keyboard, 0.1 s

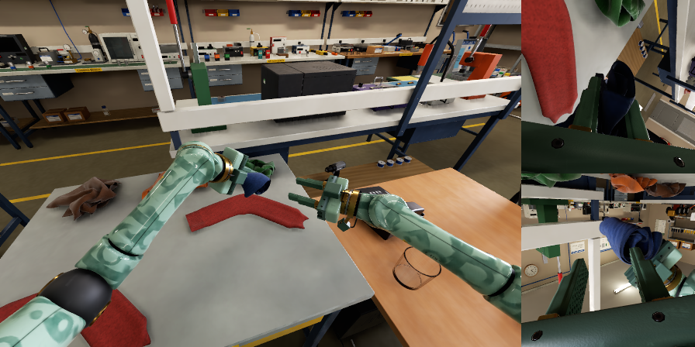R 100 370 405, -85 13 50, -47 25 -85, 46. L -35 369 461, 48 64 60, 41 -77 49, 17. Base. Head -6 38. Camera 1320, 0 61 79, 100 0 0

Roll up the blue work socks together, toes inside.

R> d2 f1 w1 q2 l3 L> a7 s7 x6
